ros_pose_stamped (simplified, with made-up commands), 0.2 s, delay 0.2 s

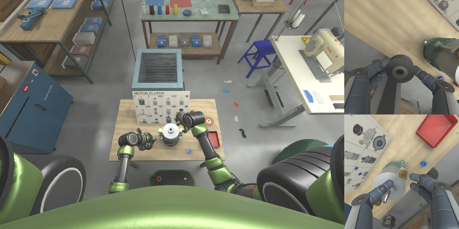R 431 -61 988, 0 0 -100, -72 -70 0, 34, tips 0 -26 145, 12 25 146, -12 25 147. L 329 155 928, 0 -1 -100, 51 -86 1, 41, tips 0 29 144, 12 -29 146, -12 -30 146. Base. Head 0 63. Camera 94 0 1824, 45 0 -89, 0 -100 0
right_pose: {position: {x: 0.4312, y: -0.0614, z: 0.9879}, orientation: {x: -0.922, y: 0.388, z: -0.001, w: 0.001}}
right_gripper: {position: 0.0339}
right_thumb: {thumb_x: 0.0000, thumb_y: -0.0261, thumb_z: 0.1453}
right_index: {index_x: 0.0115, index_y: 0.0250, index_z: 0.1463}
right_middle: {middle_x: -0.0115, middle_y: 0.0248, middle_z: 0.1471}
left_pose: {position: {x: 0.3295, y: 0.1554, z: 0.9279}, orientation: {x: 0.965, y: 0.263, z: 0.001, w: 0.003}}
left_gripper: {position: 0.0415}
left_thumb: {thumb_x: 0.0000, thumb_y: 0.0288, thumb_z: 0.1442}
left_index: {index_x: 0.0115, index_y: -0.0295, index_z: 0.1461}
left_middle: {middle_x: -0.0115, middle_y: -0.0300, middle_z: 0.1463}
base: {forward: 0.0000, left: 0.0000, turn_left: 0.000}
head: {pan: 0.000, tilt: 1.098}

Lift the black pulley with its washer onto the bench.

right_pose: {position: {x: 0.4315, y: -0.0613, z: 0.9879}, orientation: {x: -0.922, y: 0.388, z: -0.001, w: 0.001}}
right_gripper: {position: 0.0343}
right_thumb: {thumb_x: 0.0000, thumb_y: -0.0264, thumb_z: 0.1454}
right_index: {index_x: 0.0115, index_y: 0.0260, index_z: 0.1466}
right_middle: {middle_x: -0.0115, middle_y: 0.0247, middle_z: 0.1472}
left_pose: {position: {x: 0.3291, y: 0.1571, z: 0.8139}, orientation: {x: 0.965, y: 0.263, z: 0.002, w: 0.001}}
left_gripper: {position: 0.0265}
left_thumb: {thumb_x: 0.0000, thumb_y: 0.0096, thumb_z: 0.1390}
left_index: {index_x: 0.0115, index_y: -0.0117, index_z: 0.1412}
left_middle: {middle_x: -0.0115, middle_y: -0.0113, middle_z: 0.1413}
base: {forward: 0.0002, left: -0.0002, turn_left: 0.000}
